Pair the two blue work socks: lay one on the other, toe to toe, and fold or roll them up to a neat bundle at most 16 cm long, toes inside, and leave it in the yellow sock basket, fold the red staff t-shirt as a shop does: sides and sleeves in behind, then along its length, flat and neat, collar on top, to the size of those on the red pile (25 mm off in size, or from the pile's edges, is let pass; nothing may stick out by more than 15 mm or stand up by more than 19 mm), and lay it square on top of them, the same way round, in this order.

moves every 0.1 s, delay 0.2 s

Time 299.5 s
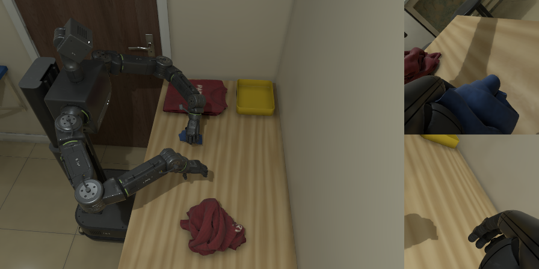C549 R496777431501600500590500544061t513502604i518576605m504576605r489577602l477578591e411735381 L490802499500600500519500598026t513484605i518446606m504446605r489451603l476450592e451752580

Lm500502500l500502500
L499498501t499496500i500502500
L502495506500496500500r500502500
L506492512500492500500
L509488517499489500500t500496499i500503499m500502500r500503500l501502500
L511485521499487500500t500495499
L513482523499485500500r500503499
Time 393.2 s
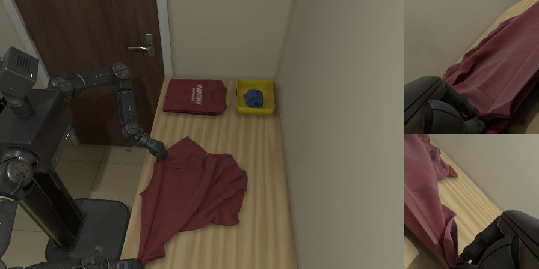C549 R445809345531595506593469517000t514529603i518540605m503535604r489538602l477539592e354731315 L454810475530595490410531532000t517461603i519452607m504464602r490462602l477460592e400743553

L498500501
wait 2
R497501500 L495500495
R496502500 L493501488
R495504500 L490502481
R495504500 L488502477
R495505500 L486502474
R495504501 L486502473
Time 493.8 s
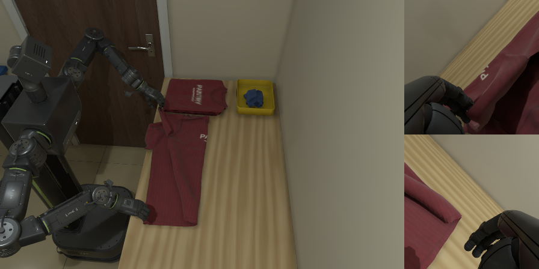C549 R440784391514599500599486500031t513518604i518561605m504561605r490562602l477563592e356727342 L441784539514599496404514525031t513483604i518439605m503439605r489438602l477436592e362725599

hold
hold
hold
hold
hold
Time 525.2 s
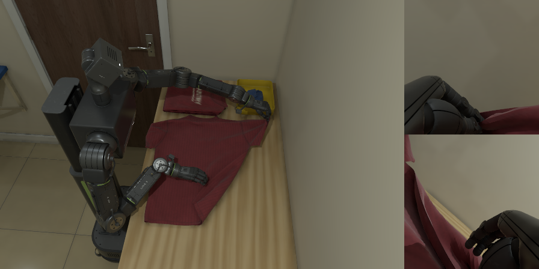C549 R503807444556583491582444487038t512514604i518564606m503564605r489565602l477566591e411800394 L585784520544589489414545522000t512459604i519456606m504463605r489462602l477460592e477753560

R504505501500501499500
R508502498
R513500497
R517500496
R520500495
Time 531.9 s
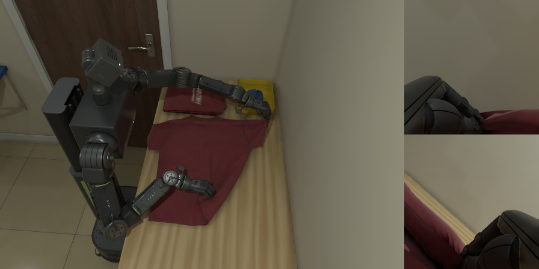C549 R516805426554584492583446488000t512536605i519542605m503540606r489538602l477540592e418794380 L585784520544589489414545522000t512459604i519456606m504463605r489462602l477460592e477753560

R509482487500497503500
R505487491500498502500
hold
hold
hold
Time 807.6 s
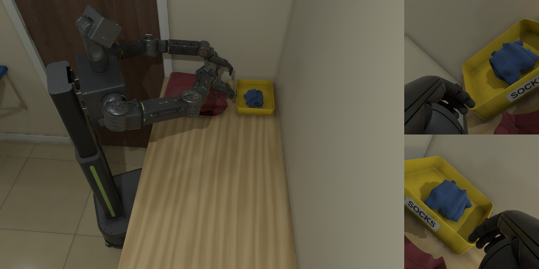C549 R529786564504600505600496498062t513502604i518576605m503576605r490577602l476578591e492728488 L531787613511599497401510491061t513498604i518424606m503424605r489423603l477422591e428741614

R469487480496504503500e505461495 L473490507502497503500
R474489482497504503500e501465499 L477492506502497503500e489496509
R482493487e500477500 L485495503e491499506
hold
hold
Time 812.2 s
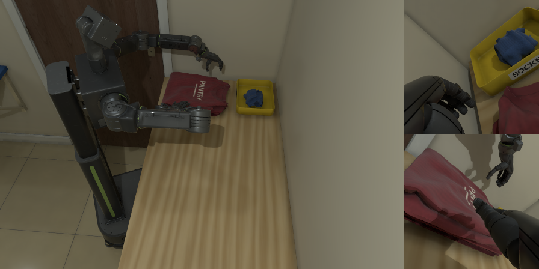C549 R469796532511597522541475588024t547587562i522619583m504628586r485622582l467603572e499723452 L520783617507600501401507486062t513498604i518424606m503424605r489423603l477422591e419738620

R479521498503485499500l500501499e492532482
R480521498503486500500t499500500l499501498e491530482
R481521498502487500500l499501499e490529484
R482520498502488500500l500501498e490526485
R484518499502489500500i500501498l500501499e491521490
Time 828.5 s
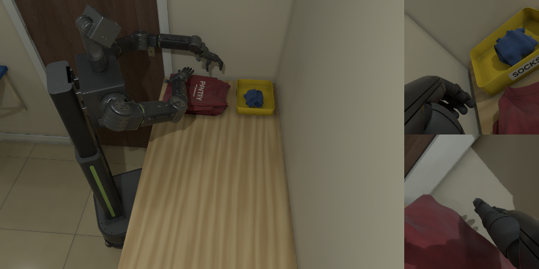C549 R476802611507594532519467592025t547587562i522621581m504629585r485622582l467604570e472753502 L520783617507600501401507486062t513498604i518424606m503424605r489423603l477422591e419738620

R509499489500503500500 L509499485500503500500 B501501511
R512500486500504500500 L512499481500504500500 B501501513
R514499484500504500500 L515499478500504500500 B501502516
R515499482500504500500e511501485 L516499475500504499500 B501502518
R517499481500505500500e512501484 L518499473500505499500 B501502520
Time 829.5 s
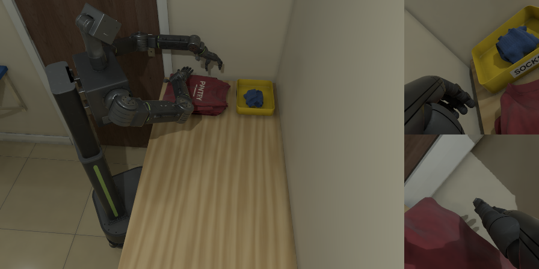C549 R475802613507595532519467593025t547587562i522621581m504629585r485622582l467604570e480756503 L519783618507600501401507485062t513498604i518424606m503424605r489423603l477422591e418740618

R520499477500505500500 L521499468500506500500 B501503522
R519500479500505500500 L520499470500505499500e523497484 B501502521
R518499479500505500500 L519499472500505499500 B501502520
R517499480500505500500 L518498473501505500500 B501502518
R516500482500505500500 L516499475501505500500 B501502516
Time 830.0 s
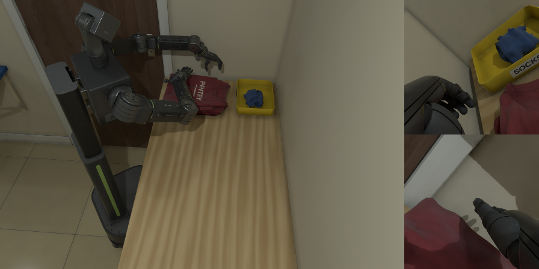C549 R475802612506594532519467593025t547587562i522621581m504629585r485622582l467604570e485758503 L519783618507600501401507485062t513498604i518424606m503424605r489423603l477422591e418739615

R514500485500504500500 L514499479500504500500 B501502514
R511499488500503500500e507498491 L511499482 B501501512
R508499490500502500500 L509499486500502500500 B501501509
R506499492 L506499489 B500501506
R504499495500501500500 L503499494
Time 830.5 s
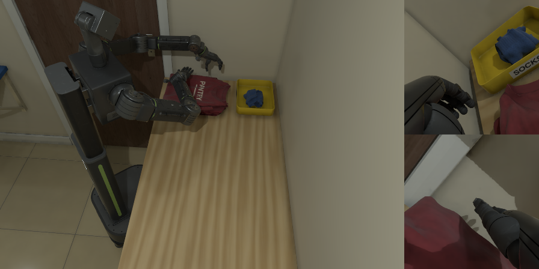C549 R476802612506594532519467593025t547587562i522621581m504629585r485622582l467604570e488758504 L520783617507600501401507486062t513498604i518424606m503424605r489423603l477422591e419739613

hold
hold
hold
hold
hold
Ri499495506m499493507r501494507l501496504
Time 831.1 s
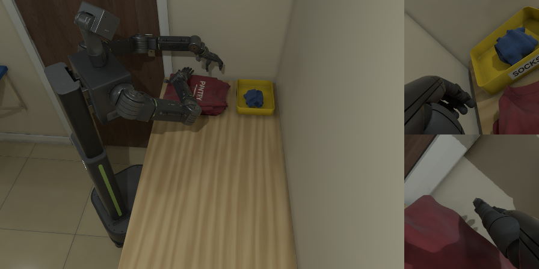C549 R476802611507595532520467592025t547587562i522621581m504629585r485622582l467604570e488758503 L520783617507600501401507486062t513498604i518424606m503424605r489423603l477422591e419739612

Ri498492508m499490509r502491509l503494507
Ri497493507m499490509r503491509l504497504
Ri498491508m499489508r502490508l502497503
Ri499490507m500489507r501490507l500496504
Ri500490507m500489507r500489507l500496504
Ri499490506m500488506r500489506l500497503
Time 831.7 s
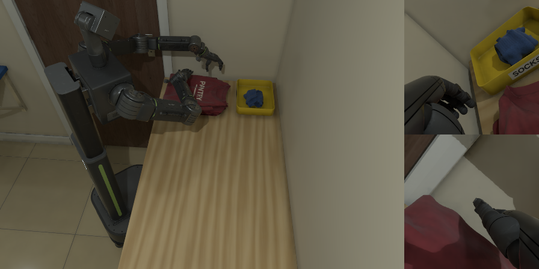C549 R476802611507595532520467592013t547587562i520611591m503615597r488610593l470599577e488758503 L520783617507600501401507486062t513498604i518424606m503424605r489423603l477422591e419739612

Ri499489505m500488505r501489505l501495504
Ri499489505m500488505r501488505l501494504
Ri500489504m500488504r501489504l501495504
Ri500488503m500487503r500491502l500497503
Ri500488503m500490502l500496502
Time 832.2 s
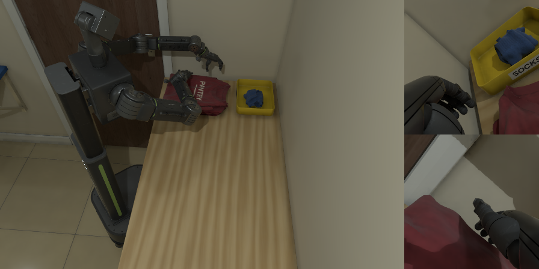C549 R476802611507595532520467592000t547587562i518594601m503597606r489592602l471591583e488758503 L520783617507600501401507486062t513498604i518424606m503424605r489423603l477422591e419739612

Ri499489502m500493501r500496500l501496503
Ri499491502m500495500r501496500l501496502
Ri499492501r501496500l501496502
Rm500497499r500496500l501496502
Rm500497499r500496500l501496502
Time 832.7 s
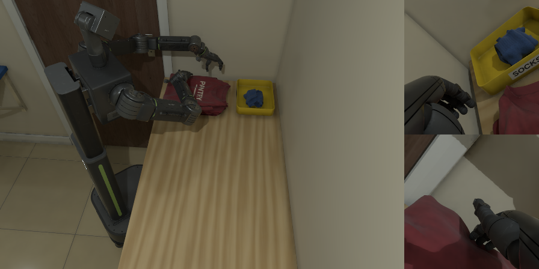C549 R476802611507595532520467592000t547587562i518577605m503583609r489582604l471585587e488758503 L520783617507600501401507486062t513498604i518424606m503424605r489423603l477422591e419739612

Rm500497499r500496499l501496502
Rm500496499l501496502
Rm500496499r500497499l501496502
Rm500496499r500497499l500496502
Rm500496499l500498501
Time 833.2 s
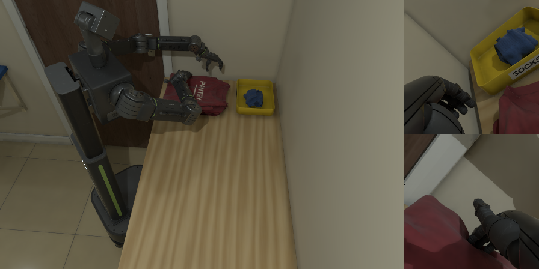C549 R476802611507595532520467592000t547587562i517573605m503578607r489577603l473579590e488758503 L520783617507600501401507486062t513498604i518424606m503424605r489423603l477422591e419739612

Rm500497499l500501499
hold
hold
Rl500498501
R500497499l500496502 L499497499
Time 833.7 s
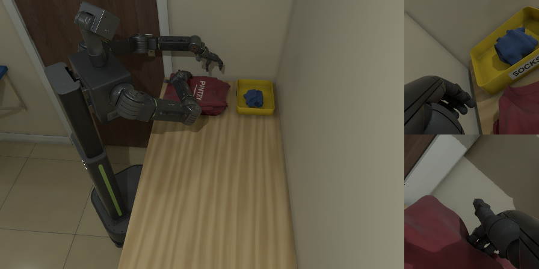C549 R476802611507595532520467592000t547587562i517573605m503574606r489574602l473578590e488758503 L520783617507600501401507486062t513498604i518424606m503424605r489423603l477422591e419739612

R500490499l500497501 L499491498
R500483499l500501500 L499484497
R499479500 L499479497
R498480502 L499478497
R498486506l500502499 L499480497500500499500
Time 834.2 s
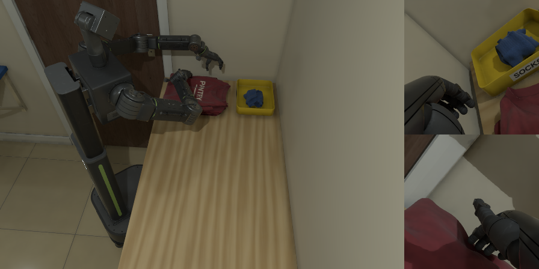C549 R476799611507595532520467592000t547587562i517573605m503574606r489574602l473576591e489757503 L520780617507600501401507486062t513498604i518424606m503424605r489423603l477422591e419737613

R497492512499499500500 L499483497
R495497519498499500500 L498485497500499499500
R493498526498499500500 L498486497500499498500
R492498530498499500500 L498487497500498498500
R491498531498498500500 L499488497
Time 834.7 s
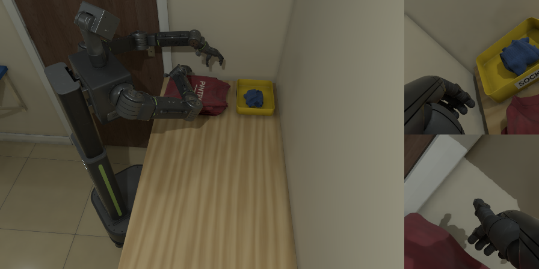C549 R475794618506595530519469593000t547587562i517573605m503574606r489574602l473576591e488753510 L520772615508600501401508485062t513498604i518424606m503424605r489423603l477422591e419735614

R492498528498498500500 L499490497501499499500
R494498523 L499492497501499499500
R496498514499499500500
Re496493509
hold
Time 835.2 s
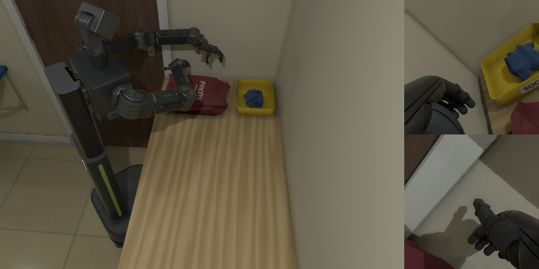C549 R472794628505596528517472595000t547587562i517573605m503574606r489574602l473577591e481749521 L520768615510599502402510483062t513498604i518424606m503424605r489423603l477422591e418734615

hold
hold
hold
hold
hold
L500500499
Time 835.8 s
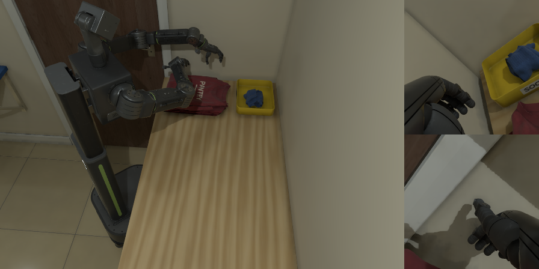C549 R472794630505596527517472595000t547587562i517573605m503574606r489574602l473577591e481748522 L520768615510599502402510483062t513498604i518424606m503424605r489423603l477422591e418734615

hold
hold
L499499499
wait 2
R499507499500499500500
R498515500500498500500
R497522500500498500500
R497524500500498500500
R497524499
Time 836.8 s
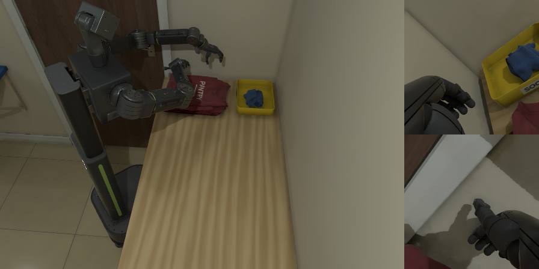C549 R472799630504596527515473595000t547587562i517573605m503574606r489574602l473578591e479750522 L520768615510599502402510483062t513498604i518424606m503424605r489423603l477422591e418734615

R497522499
R497518498
R497513498
R498508495
R498503492
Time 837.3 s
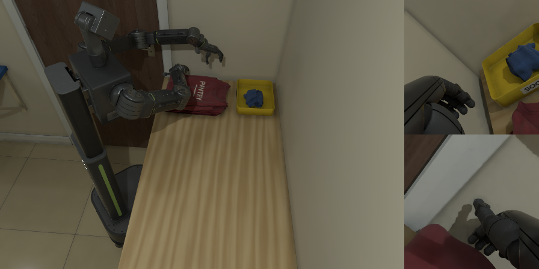C549 R471807630504596527514473595000t547587562i517573605m503574606r489574602l473578591e475754523 L520768615510599502402510483062t513498604i518424606m503424605r489423603l477422591e418734615

R499500488
R498499486
R499499484
R498499484
R498499485
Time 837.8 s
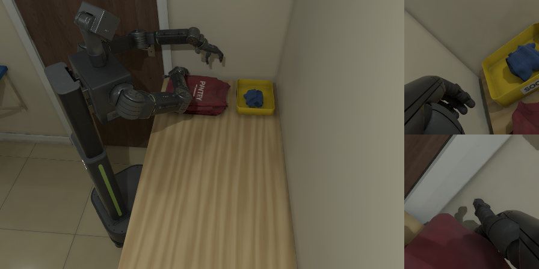C549 R470808626504596527514472595000t547587562i517573605m503574606r489574602l473578591e478756519 L520768615510599502402510483062t513498604i518424606m503424605r489423603l477422591e418734615

R499498489
R500498499
R503499508
R505499514
R508499515
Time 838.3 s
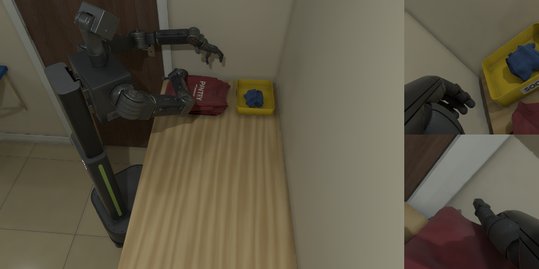C549 R470808624504596527514473595000t547587562i517573605m503574606r489574602l473578591e479757517 L520768615510599502402510483062t513498604i518424606m503424605r489423603l477422591e418734615

R514499510e496487513
R519499504
R526499499
R530499497
R529498496
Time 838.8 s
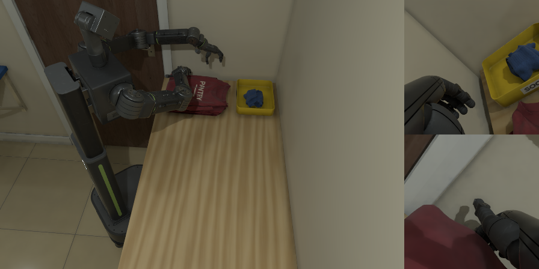C549 R477808628504596527514473595000t547587562i517573605m503574606r489574602l473578591e478752521 L520768615510599502402510483062t513498604i518424606m503424605r489423603l477422591e418734615

R525498496
R517498494
R509498491
R503499486
R501499484
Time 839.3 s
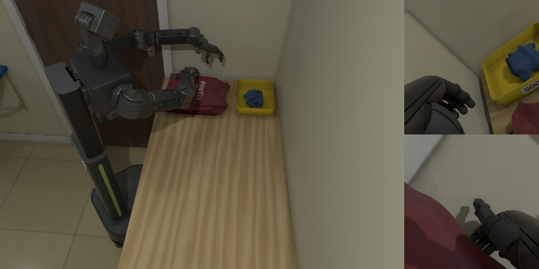C549 R486808626504596527514473595000t547587562i517573605m503574606r489574602l473578591e481750521 L520768615510599502402510483062t513498604i518424606m503424605r489423603l477422591e418734615

R500499484
R500498488
R499498496
R500498505
R500497512
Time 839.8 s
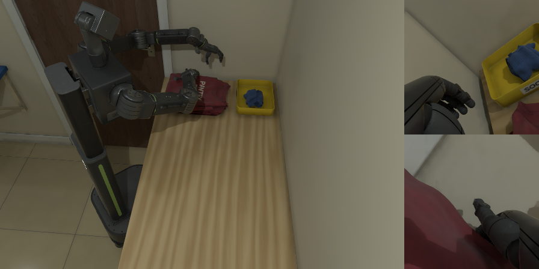C549 R487808622504596527514472595000t547587562i517573605m503574606r489574602l473578591e485752515 L520768615510599502402510483062t513498604i518424606m503424605r489423603l477422591e418734615

R500494513
R500488509
R499483504
R499476500e508487499
R499471498e511486497
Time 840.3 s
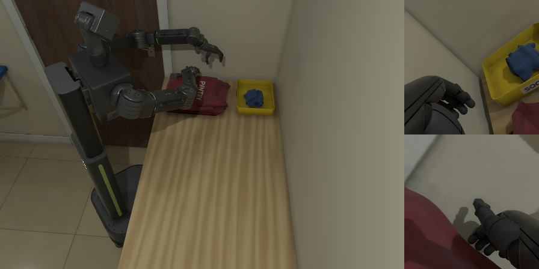C549 R487805626504596527514473595000t547587562i517573605m503574606r489574602l473578591e483749520 L520768615510599502402510483062t513498604i518424606m503424605r489423603l477422591e418734615

R499470497e512485496
R499473497e510487496
R499482497
R499490498
hold
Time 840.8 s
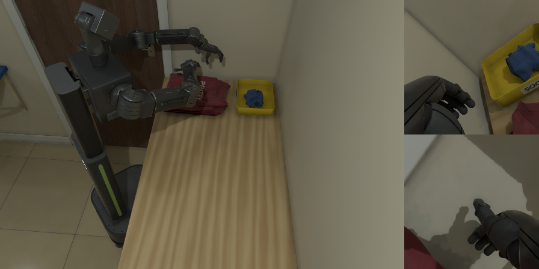C549 R487794626504596527514472595000t547587562i517573605m503574606r489574602l473578591e487743518 L520768615510599502402510483062t513498604i518424606m503424605r489423603l477422591e418734615

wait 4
R499499498
hold
hold
R493506501
R487514504
R482521507
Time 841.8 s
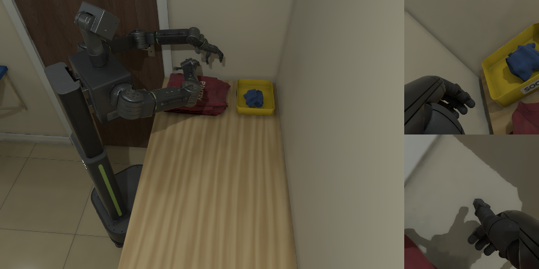C549 R487794626504596527514473595000t547587562i517573605m503574606r489574602l473578591e487743518 L520768615510599502402510483062t513498604i518424606m503424605r489423603l477422591e418734615

R482525507
R485528504
R490530501
R493528499
R496524497
